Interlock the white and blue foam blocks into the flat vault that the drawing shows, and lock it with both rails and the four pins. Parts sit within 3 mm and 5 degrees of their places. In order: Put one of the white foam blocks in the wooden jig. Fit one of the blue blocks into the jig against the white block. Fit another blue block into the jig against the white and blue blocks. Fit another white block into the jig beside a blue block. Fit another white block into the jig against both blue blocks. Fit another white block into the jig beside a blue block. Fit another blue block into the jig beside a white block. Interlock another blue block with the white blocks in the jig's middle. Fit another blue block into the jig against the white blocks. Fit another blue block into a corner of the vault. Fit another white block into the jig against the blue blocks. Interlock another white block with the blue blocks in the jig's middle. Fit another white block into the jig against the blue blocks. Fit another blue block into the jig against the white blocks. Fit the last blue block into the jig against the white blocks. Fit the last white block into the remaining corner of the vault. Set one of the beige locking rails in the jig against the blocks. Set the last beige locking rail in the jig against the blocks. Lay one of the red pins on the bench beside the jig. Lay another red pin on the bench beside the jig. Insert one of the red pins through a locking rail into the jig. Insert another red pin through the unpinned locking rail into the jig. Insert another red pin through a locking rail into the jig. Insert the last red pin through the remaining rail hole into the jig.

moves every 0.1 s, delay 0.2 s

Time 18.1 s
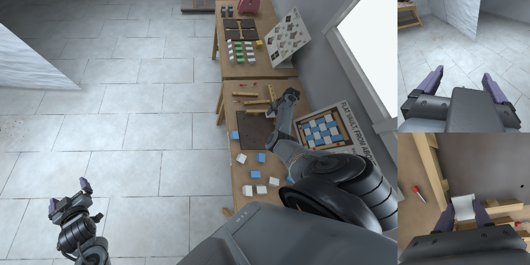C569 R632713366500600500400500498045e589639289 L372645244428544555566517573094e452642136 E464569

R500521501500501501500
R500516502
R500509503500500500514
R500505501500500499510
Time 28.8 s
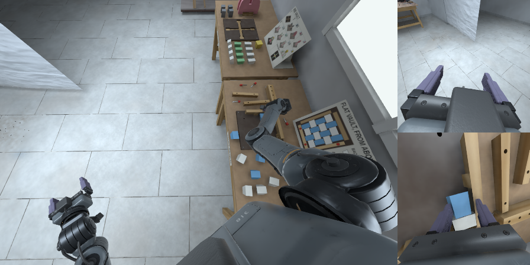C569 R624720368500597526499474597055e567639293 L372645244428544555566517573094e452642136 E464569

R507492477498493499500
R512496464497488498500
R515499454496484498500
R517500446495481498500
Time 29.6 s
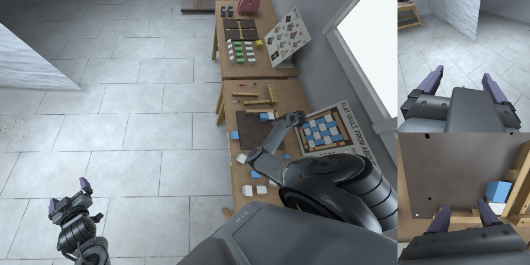C569 R633715340497598517466482592063e569649273 L372645244428544555566517573094e452642136 E464569

R519500442495480497500
R519500441495480498500
R518500442494480498500
R517502449495483498500
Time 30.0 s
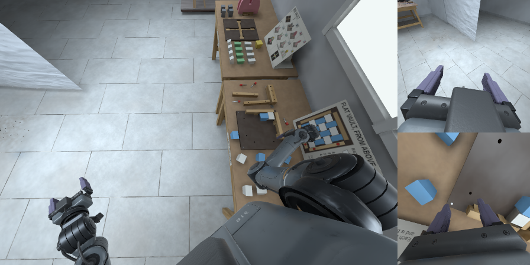C569 R641715315498600509438492578063e570652258 L372645244428544555566517573094e452642136 E464569

R514506458496486498500
R509509473498492499500
R505511485499497499500
R502508494
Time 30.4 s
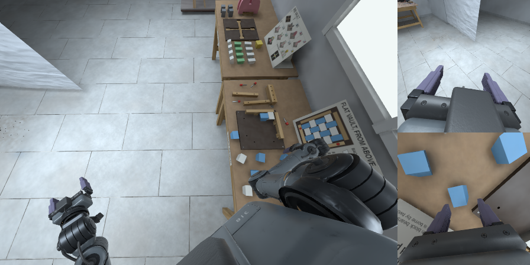C569 R649716290500600501419499558063e570653248 L372645244428544555566517573094e452642136 E464569

R501503497
R501500499500500500500
hold
R500500501
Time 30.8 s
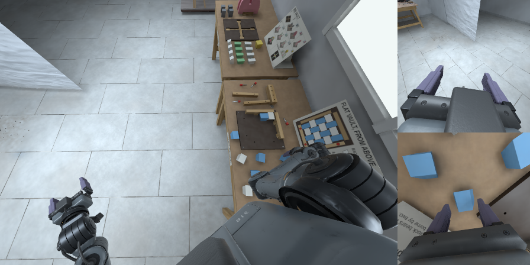C569 R650719288500600500418500557063e569653248 L372645244428544555566517573094e452642136 E464569

hold
hold
hold
R500509500
R499518500
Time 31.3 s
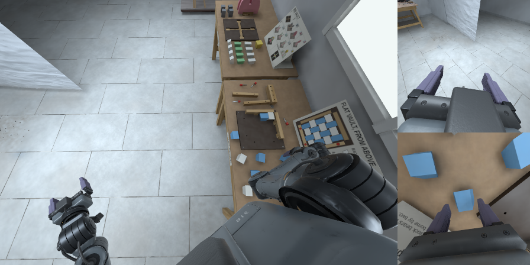C569 R650719288500600500418500557063e569653248 L372645244428544555566517573094e452642136 E464569

R499521501
R499518501500500500460
R499512500500500500460
R500506500500500500460
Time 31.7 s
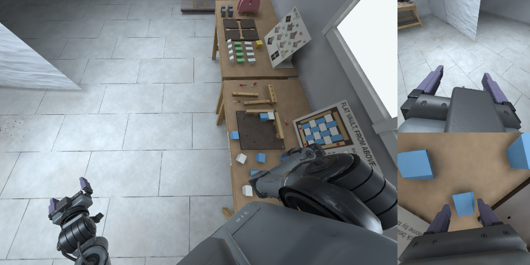C569 R650725288500600500418500557063e570653249 L372645244428544555566517573094e452642136 E464569

hold
R500500500500500500460
R500500500500500500490
R500500500500500500490
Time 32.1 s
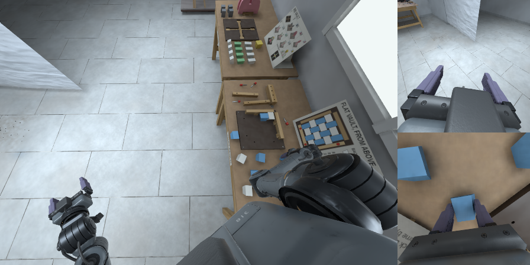C569 R650729288500600500418500557048e570653249 L372645244428544555566517573094e452642136 E464569

R500499500500500500490
hold
R500500500
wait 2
R500491500
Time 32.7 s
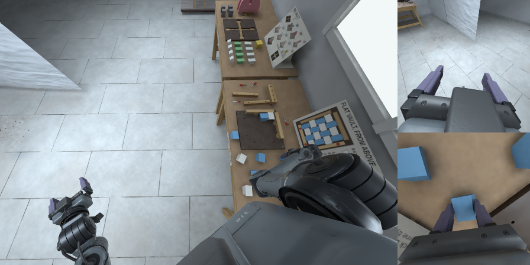C569 R649729288500600500418500557047e570653249 L372645244428544555566517573094e452642136 E464569

R500480500
R500470502500501500500
R499464506500503500500
R496470518500508500500
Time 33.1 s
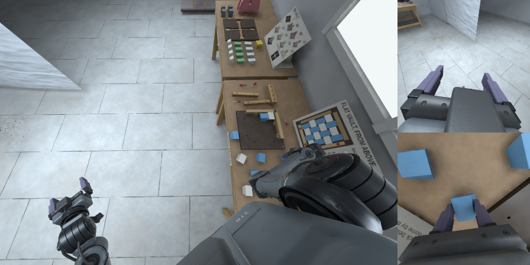C569 R650723288500600500418500557047e570653248 L372645244428544555566517573094e452642136 E464569

R493482532500514501500
R490492547500520501500
R488497558500524500500
R486499562500526500500
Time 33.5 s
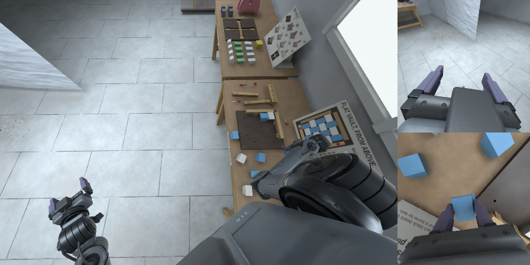C569 R648712296500600500426500567047e571653248 L372645244428544555566517573094e452642136 E464569

R486500563501527500500
R486500564501528500500
R486499562500527500500
R488499555500523500500
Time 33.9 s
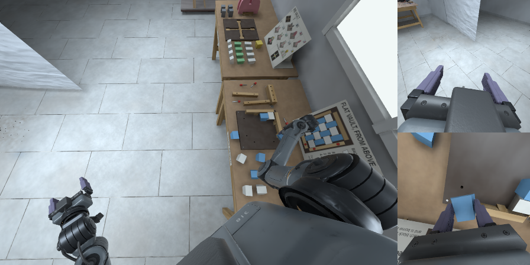C569 R641712326500600500462500592047e580651259 L372645244428544555566517573094e452642136 E464569

R491500544501519500500
R493504528501513500500
R496507514500507500500
R499506506
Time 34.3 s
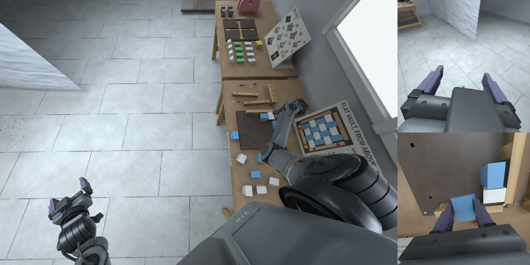C569 R637711346500600500492500600047e584646277 L372645244428544555566517573094e452642136 E464569

R500503502
hold
hold
hold
R500507500
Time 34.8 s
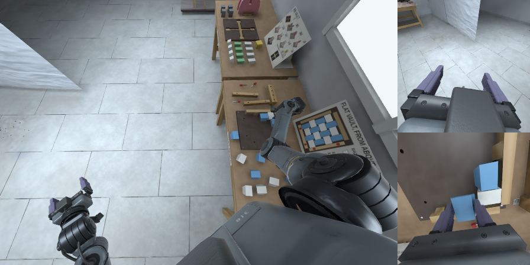C569 R636714350500600500498500600047e584644282 L372645244428544555566517573094e452642136 E464569

R500514500500501500500
R500519500
R501521500
R501516500
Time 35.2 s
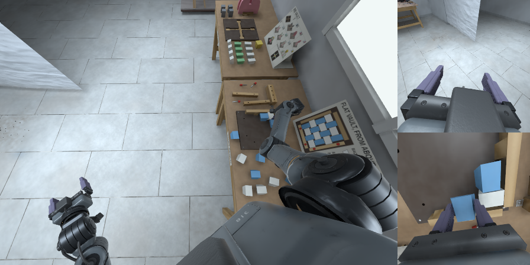C569 R636718350500600500499500600047e583643283 L372645244428544555566517573094e452642136 E464569

R502510500501500500514
R502505500501500500507
hold
hold
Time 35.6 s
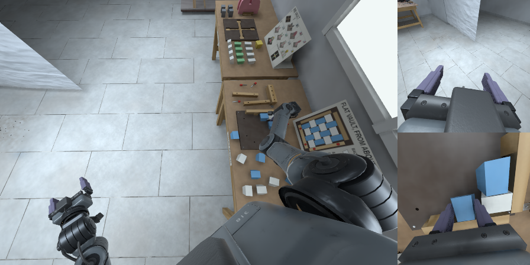C569 R636724350500600500499500600047e583642286 L372645244428544555566517573094e452642136 E464569

hold
hold
R499499501502500500500
R499495501509500500500
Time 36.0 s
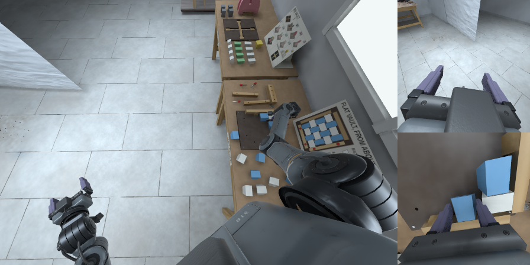C569 R637724350500600500499500600054e583642286 L372645244428544555566517573094e452642136 E464569

R500491500516500500500
R500492500517500500500
R500495503514500500500
R501497510
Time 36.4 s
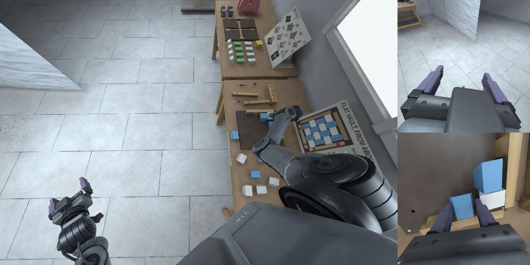C569 R636722350500599517499483599054e576644283 L372645243428544555566517573094e452642136 E464569

R501499515502500500500
R501499513
R499499507
R499492501
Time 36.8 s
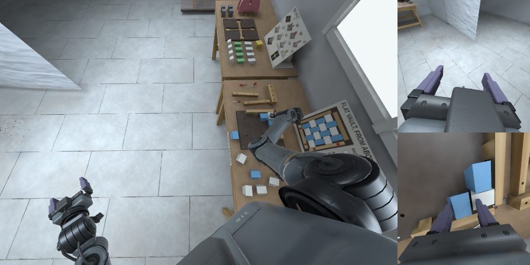C569 R637721355500597526499474596054e571644284 L372645244428544555566517573094e452642136 E464569

R501485496500501500508
R503487486499504500500
R506493473499507501500
R508498457498510502500
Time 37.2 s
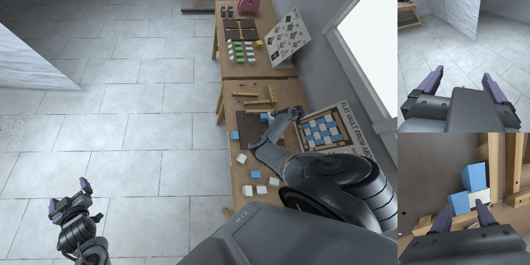C569 R637716355500597526500474597054e571644284 L372645244428544555566517573094e452642136 E464569

R511499445497513502500
R513500439496514502500
R513501437496515502500
R514501436496516502500
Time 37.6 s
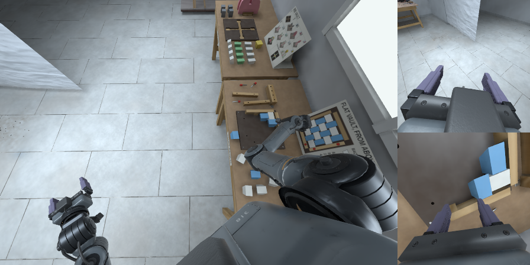C569 R641715334502597523517477596062e567648276 L372645244428544555566517573094e452642136 E464569

R513500436497516502500
R513500436497516502500
R513501436496515502500
R513500436496515502500
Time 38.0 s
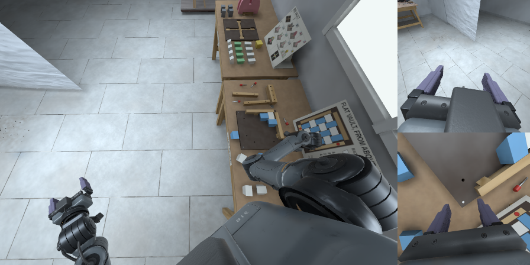C569 R646715310503598518537482591062e564651265 L372645244428544555566517573094e452642136 E464569

R513500437496515502500
R513500437496516503500
R513500436496516503500
R514500436496515502500
